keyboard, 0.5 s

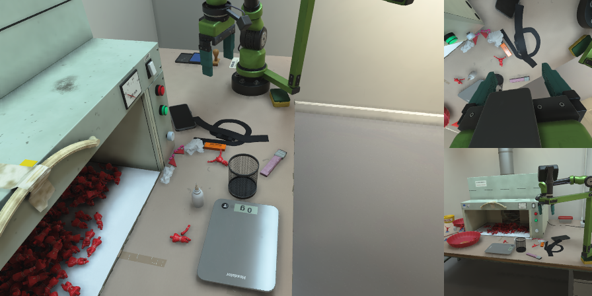R -14 331 736, 0 100 10, 54 -8 84, 94. Camera 615, -1 66 75, 100 1 0

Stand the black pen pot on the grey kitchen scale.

> d11 f21 s29 i1 q20 j5
